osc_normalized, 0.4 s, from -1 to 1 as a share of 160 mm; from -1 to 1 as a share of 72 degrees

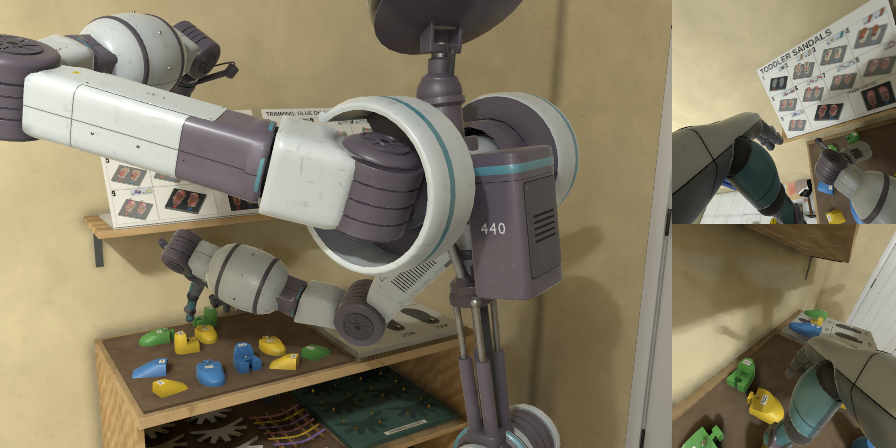R 794 -134 97, 35 -5 -94, -15 -99 0, 58, tips 21 4 153, 21 111 155, 9 54 93. L 649 66 520, 0 0 -100, -100 0 0, 119, tips 22 14 152, 30 -130 154, 6 -130 154. Camera -486 877 688, 63 -75 -22, -77 -64 0

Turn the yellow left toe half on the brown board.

[0.191, -0.067, -0.067, 0.002, 0.007, 0.009, 0.02, 0.000, 0.000, 0.000, 0.000, 0.000, 0.000, 0.000, 0.000, 0.000, 0.000, 0.000, 0.000, 0.000, 0.000, 0.000, -1.00, 0.000, 0.000, 0.000, 0.000, 0.000, 0.000, 0.000, 0.000, 0.000]
